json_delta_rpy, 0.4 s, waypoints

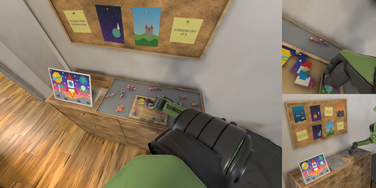R 335 -423 40, 2 -2 -100, 39 -92 2, 5, tips 15 36 124, 23 58 125, 7 56 125, -10 41 63. Base. Head -40 52. Camera 108 -49 715, 47 -39 -79, -64 -77 0

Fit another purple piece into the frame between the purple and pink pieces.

{"arm": {"position": {"x": -1.1, "y": 0.0, "z": -2.7}, "rotation": {"roll": 0.2, "pitch": 0.0, "yaw": 0.1}, "grip": 0.04, "thumb": {"thumb_x": 0.0, "thumb_y": 1.0, "thumb_z": 0.0}, "index": {"index_x": 0.0, "index_y": 1.0, "index_z": 0.0}, "middle": {"middle_x": 0.0, "middle_y": -0.7, "middle_z": -0.4}, "ring": {"ring_x": 0.0, "ring_y": 0.0, "ring_z": -0.1}}}
